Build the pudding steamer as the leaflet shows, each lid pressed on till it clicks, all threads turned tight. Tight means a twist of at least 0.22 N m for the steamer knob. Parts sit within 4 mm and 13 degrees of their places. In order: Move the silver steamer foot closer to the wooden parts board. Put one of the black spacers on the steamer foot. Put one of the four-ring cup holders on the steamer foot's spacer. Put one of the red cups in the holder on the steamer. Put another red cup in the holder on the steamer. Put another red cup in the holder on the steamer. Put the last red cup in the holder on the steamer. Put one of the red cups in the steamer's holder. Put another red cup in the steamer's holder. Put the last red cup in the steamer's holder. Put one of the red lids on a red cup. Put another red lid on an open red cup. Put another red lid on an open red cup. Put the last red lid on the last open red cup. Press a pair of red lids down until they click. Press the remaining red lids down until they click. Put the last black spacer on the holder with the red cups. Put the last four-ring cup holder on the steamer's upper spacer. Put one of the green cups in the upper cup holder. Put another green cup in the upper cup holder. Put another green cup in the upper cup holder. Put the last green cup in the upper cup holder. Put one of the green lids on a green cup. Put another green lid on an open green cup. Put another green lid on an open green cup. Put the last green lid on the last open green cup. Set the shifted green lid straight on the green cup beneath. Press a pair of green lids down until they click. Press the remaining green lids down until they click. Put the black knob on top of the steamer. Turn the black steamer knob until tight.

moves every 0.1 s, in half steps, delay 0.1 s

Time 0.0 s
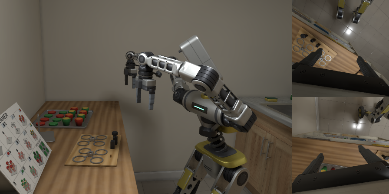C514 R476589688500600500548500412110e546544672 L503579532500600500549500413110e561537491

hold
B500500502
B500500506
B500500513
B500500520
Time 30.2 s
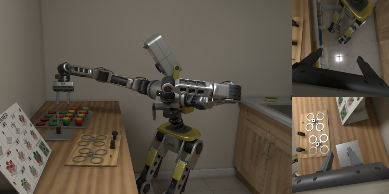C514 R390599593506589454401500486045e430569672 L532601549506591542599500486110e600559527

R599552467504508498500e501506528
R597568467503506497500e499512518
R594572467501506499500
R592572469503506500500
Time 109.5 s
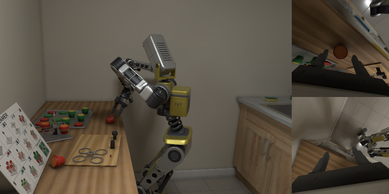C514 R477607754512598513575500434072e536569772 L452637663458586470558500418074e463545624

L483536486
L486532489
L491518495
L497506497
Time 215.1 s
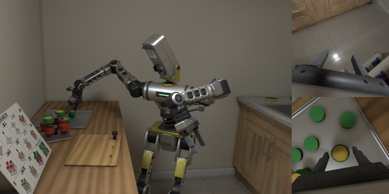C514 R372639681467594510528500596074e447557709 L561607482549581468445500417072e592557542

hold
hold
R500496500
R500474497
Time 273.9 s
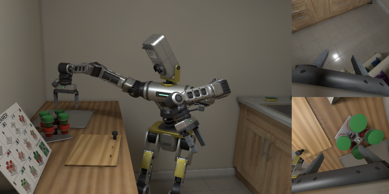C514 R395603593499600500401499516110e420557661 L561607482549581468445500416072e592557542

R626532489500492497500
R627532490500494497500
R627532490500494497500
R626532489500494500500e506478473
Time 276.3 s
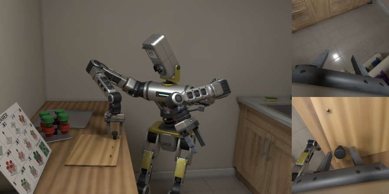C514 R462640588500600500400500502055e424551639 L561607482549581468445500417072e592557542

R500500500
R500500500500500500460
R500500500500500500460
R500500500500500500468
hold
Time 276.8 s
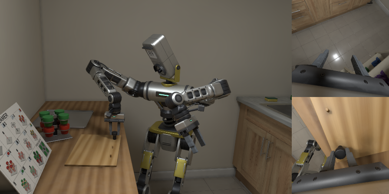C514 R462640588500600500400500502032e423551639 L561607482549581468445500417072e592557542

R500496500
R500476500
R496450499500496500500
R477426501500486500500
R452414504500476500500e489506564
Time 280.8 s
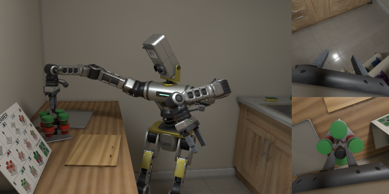C514 R373605595499600500498500400032e418560650 L561607482549581468445500417072e592557542

R499504501
R499494501
R501482501
R503462500
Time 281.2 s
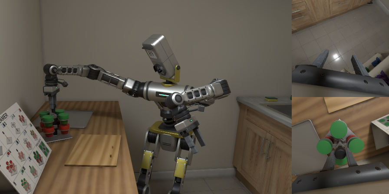C514 R372605595500600500498500400032e418560650 L561607482549581468445500416072e592557542

R503456500e504490490
R501486499
R500522500
R500528500
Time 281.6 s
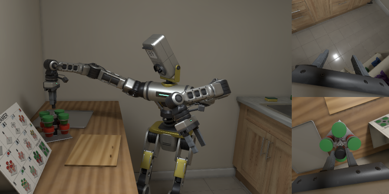C514 R373600595500600500498500400032e419558648 L561607482549581468445500417072e592557542

R500516500
hold
R500502500
R500502500
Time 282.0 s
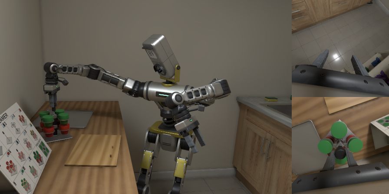C514 R373603595500600500498500400032e418560650 L561607482549581468445500417072e592557542

hold
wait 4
R499504501
R499512501
R499520501
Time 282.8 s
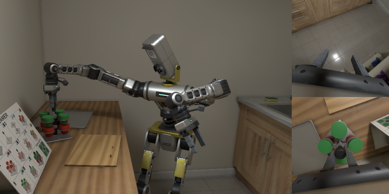C514 R373603595500600500498500400032e418560650 L561607482549581468445500417072e592557542

R500524500
R500522500
R500514500
hold
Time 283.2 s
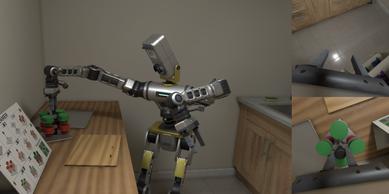C514 R373608595500600500498500400032e418561651 L561607482549581468445500417072e592557542

hold
R497506500500546500500
R499506501500592500500
R499508501500614500500
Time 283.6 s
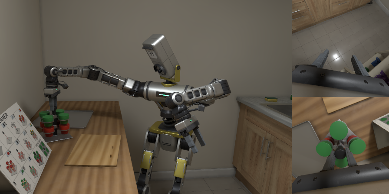C514 R373608595500600500486500401032e418561651 L561607482549581468445500417072e592557542

R499508501501616501500e499502504
R500510503501616501500
R500510503500616500500
R502510504501616499500
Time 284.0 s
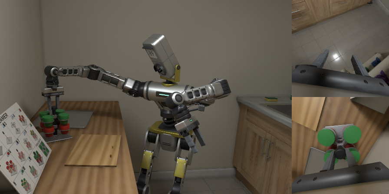C514 R373608596500600500418499443032e418561652 L561607482549581468445500417072e592557542

R502510504501616499500
R503510503501616499500
R503510503501616499500e500500503
R503510503501616499500e499502501
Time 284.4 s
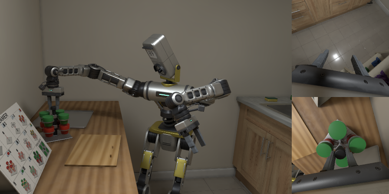C514 R373608596499600499403500523032e419559652 L561607482549581468445500417072e592557542

R504510501503616497500e503498500
R504510501503616497500e501496496
R506510500503616497500
R506510500501616499500
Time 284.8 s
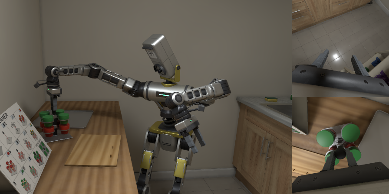C514 R374608595499600499452500588032e419558652 L561607482549581468445500417072e592557542

R506508500500616497500
R504508498500616497500
R504508498500616497500e501496496
R503508497500616497500e500498494
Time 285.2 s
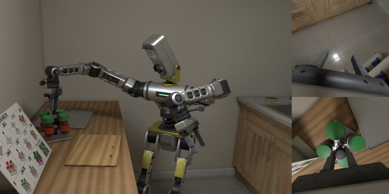C514 R374608595499600500533501594032e420555651 L561607482549581468445500417072e592557542

R503508497500616497500e503496494
R503508497500616497500e504492493
R501508496500616497500e505492491
R501508496500616497500e504494493
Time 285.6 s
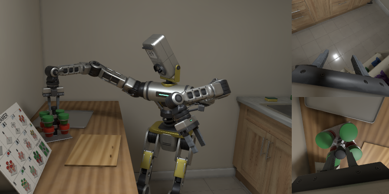C514 R373608595499600500592501539032e421554650 L561607482549581468445500417072e592557542

R501508496499608499500
R501508496499570499500
hold
R501508496
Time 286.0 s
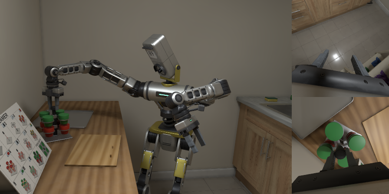C514 R373608595499600500595501469032e422552649 L561607482549581468445500417072e592557542

hold
R501508496500502497514
hold
R501508496500500500500
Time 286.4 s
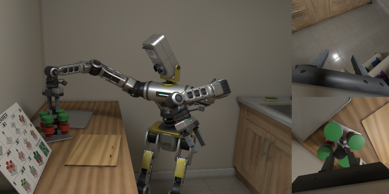C514 R373608595500600500594500467046e422552648 L561607482549581468445500417072e592557542

R500500500
R500496503500492500500
R500496503499454499500
R500494503499414499500
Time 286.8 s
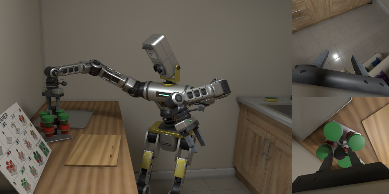C514 R373609595500600500596500473046e422552648 L561607482549581468445500417072e592557542

R500494503500394500500
R500496503500390500500
R501500501500388500500
R500502500500388500500e493516507
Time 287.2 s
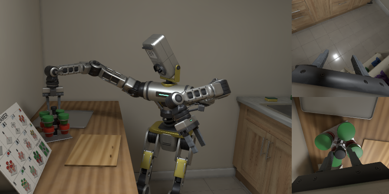C514 R374608595500600500583500556046e421554650 L561607482549581468445500417072e592557542

R500500500500388500500
R499500501499390499500
R500500500499390499500
R501500499500390500500
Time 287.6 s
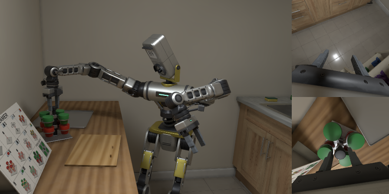C514 R373608595500600500527500596046e420556650 L561607482549581468445500417072e592557542

R500500500499388501500
R500500500500388500500
R500500500499388499500
R499500499499388499500e496514502
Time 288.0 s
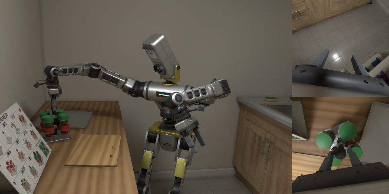C514 R374608595500600500448500585046e419557651 L561607482549581468445500417072e592557542

R500502500500390500500
R500502500500390500500
R500500500500388500500
R500500500499388499500
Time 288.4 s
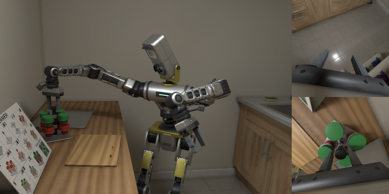C514 R374608595500600500402500521046e419559651 L561607482549581468445500417072e592557542

R500500500499388499500
R500500500499390499500
R500500500499390501500e496510504
R500500500499388501500
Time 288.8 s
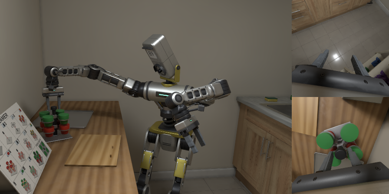C514 R374608595500600500417500443046e418560651 L561607482549581468445500417072e592557542

R500500500500388500500
R500500500500390500500
R500500500500390500500
R500500500499388499500e496510502
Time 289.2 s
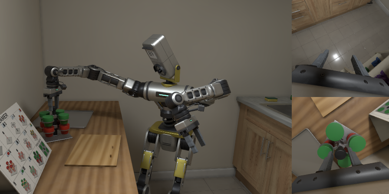C514 R373608595499600500494500400046e418561652 L561607482549581468445500417072e592557542

R500500500499388499500
R500502500500396500500
R500500500500434500500
hold
